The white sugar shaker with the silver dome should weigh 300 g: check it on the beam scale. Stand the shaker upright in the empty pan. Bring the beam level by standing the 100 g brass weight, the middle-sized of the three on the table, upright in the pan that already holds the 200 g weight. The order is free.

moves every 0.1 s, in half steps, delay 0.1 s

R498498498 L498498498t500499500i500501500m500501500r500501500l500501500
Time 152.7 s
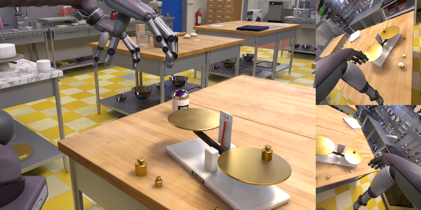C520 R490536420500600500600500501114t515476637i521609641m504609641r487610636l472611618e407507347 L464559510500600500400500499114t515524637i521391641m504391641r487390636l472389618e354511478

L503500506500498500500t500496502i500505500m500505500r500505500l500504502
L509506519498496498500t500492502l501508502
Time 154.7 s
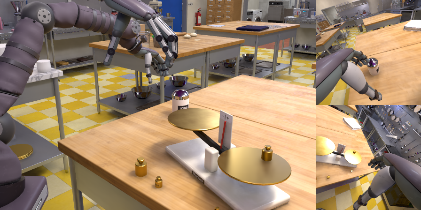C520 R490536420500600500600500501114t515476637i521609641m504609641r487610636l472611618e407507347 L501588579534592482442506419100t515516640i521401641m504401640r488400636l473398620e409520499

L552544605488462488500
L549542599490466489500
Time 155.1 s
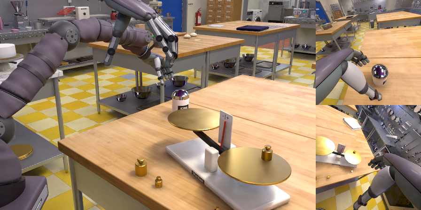C520 R490536420500600500600500501114t515476637i521609641m504609641r487610636l472611618e407507347 L511596598544588484462502407100t515516640i521401641m504401640r488400636l473398620e425534508

L523516539497488496500
L514510522500492498500
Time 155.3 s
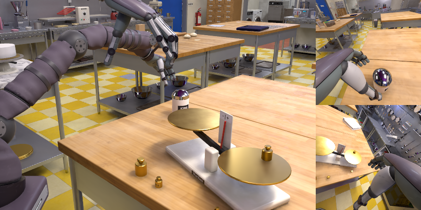C520 R490536420500600500600500501114t515476637i521609641m504609641r487610636l472611618e407507347 L515599606547587485469500405100t515516640i521401641m504401640r488400636l473398620e430542512

L506504511500496498500
hold
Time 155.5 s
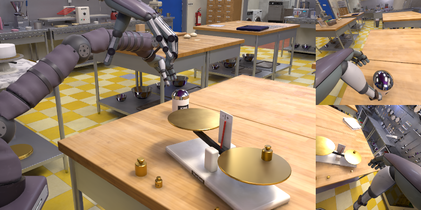C520 R490536420500600500600500501114t515476637i521609641m504609641r487610636l472611618e407507347 L516600608547587486471500404100t515516640i521401641m504401640r488400636l473398620e432546513

hold
hold
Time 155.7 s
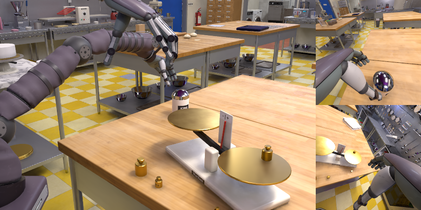C520 R490536420500600500600500501114t515476637i521609641m504609641r487610636l472611618e407507347 L517601608548587486472500404100t515516640i521401641m504401640r488400636l473398620e432547514

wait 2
L497496496
L497494494
hold
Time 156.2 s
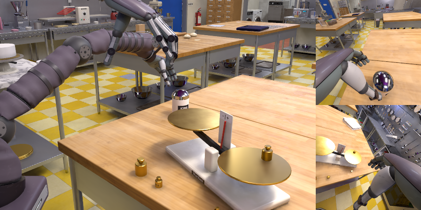C520 R490536420500600500600500501114t515476637i521609641m504609641r487610636l472611618e407507347 L517601608548587486472500404100t515516640i521401641m504401640r488400636l473398620e432547514

hold
hold
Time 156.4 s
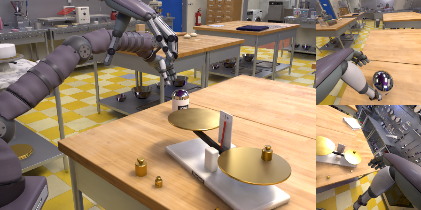C520 R490536420500600500600500501114t515476637i521609641m504609641r487610636l472611618e407507347 L517600608548587486472500404100t515516640i521401641m504401640r488400636l473398620e432547513

L496504490
L497514484
L507532479
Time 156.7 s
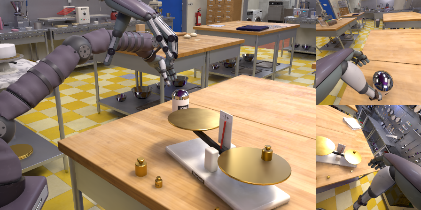C520 R490536420500600500600500501114t515476637i521609641m504609641r487610636l472611618e407507347 L517600608548587486472500404100t515516640i521401641m504401640r488400636l473398620e432546513

L519548481
L530562483
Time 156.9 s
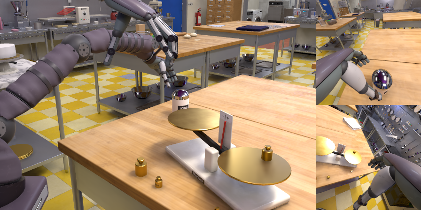C520 R490536420500600500600500501114t515476637i521609641m504609641r487610636l472611618e407507347 L517603606548587486472500404100t515516640i521401641m504401640r488400636l473398620e432545512

L536568486t500495500i500504500m500505500r500505500l500505500
L537566488
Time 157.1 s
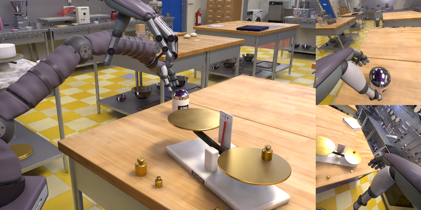C520 R490536420500600500600500501114t515476637i521609641m504609641r487610636l472611618e407507347 L520608605548587486472500404100t515516640i521401641m504401640r488400636l473398620e434547512

L535562488t500495500i500504500m500505500r500505500l500505500
L527550490t500495500i500504500m500505500r500505500l500505500
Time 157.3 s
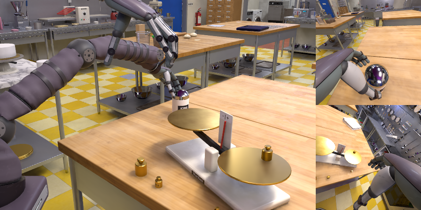C520 R490536420500600500600500501114t515476637i521609641m504609641r487610636l472611618e407507347 L523614604548587486472500404092t515512640i521404641m504405640r488404636l473402621e437550512

L519536491t500495500i500504500m500505500r500505500l500505500
L509518494t500496500i500504500m500505500r500505500l500505500
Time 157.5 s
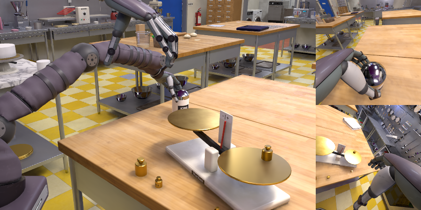C520 R490536420500600500600500501114t515476637i521609641m504609641r487610636l472611618e407507347 L525618603548587486472500404089t515510640i521405641m504406640r488406636l473404621e439554512

L503506495t500495500i500504500m500505500r500505500l500505500
Lt500495500i500504500m500505500r500505500l500505500
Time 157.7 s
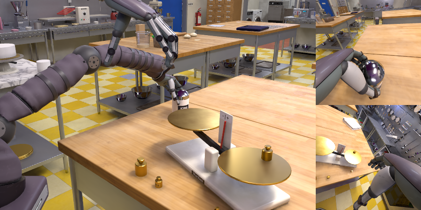C520 R490536420500600500600500501114t515476637i521609641m504609641r487610636l472611618e407507347 L527622602548587486472500404081t515506640i521409641m504411640r488410636l473408621e440555512

Lt500495500i500504500m499500500r500505500l500505500
Lt500501500i500505500m500499500r500505500l500505500
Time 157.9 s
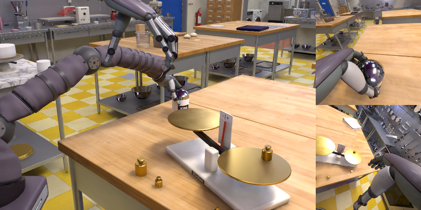C520 R490536420500600500600500501114t515476637i521609641m504609641r487610636l472611618e407507347 L527622602548587486472500404076t515503640i521411641m504413641r488413636l473412621e440555512

Lt500501500r500505500l500505500
Lt500491501m500503500r500501500l499500500
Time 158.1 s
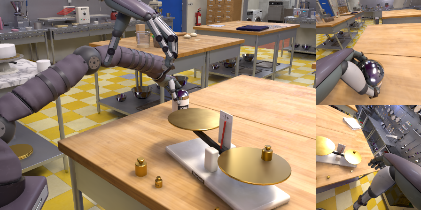C520 R490536420500600500600500501114t515476637i521609641m504609641r487610636l472611618e407507347 L527622602548587486472500404076t515503640i521413641m504412641r488417636l473415621e440555512

Lt501480500i500507499m500506499
Lt501473499i500512498m500508499l500498500
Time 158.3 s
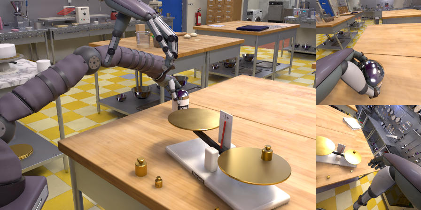C520 R490536420500600500600500501114t515476637i521609641m504609641r487610636l472611618e407507347 L527622602548587486472500404074t515503640i521414641m504413641r488418636l472416621e440555512

hold
Li499515499m500509499r500504500l500501500
hold
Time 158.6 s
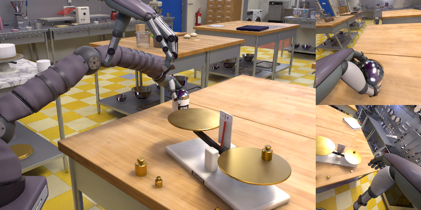C520 R490536420500600500600500501114t515476637i521609641m504609641r487610636l472611618e407507347 L527622602548587486472500404072t516500640i521413641m504413641r488418636l472416621e440555512

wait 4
L496482499
L497466494
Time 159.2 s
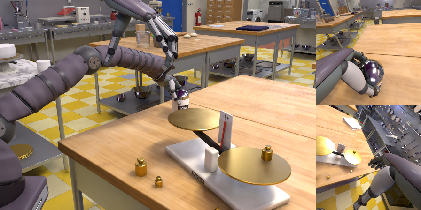C520 R490536420500600500600500501114t515476637i521609641m504609641r487610636l472611618e407507347 L527622602548587486472500404072t516501640i521414641m504413641r487419636l472416621e440555512

L498440476
L500420451
